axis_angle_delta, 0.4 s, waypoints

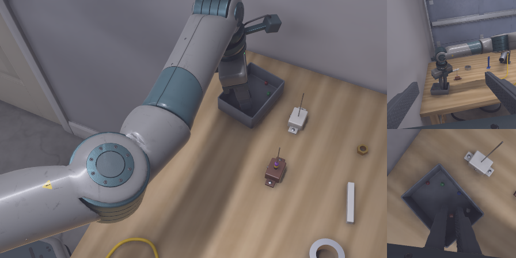R 820 -111 30, 18 -10 -98, -45 -89 0, 15. L 519 241 356, 49 -85 -21, -87 -50 2, 128. Camera 489 -593 864, 21 48 -85, 88 -48 -6

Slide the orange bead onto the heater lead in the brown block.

right position: 0.0 0.0 -1.1; rotation: -0.16 -0.98 -0.14 0.6
left position: 0.0 0.0 0.0; rotation: 0.25 -0.96 -0.10 0.1
